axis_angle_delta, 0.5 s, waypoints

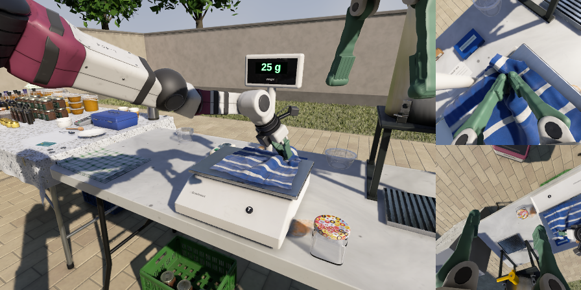R 522 72 387, 0 0 -100, 0 100 0, 100. L 649 453 131, 57 15 -81, 26 -97 0, 2. Camera 279 -155 415, 23 91 -35, 97 -26 -2

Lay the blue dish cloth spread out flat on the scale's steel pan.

right position: 0.0 -0.1 0.0; rotation: 0.85 0.46 -0.27 0.1
left position: 3.1 -1.6 -0.2; rotation: 0.42 -0.90 0.14 8.0; gripper: 0.5
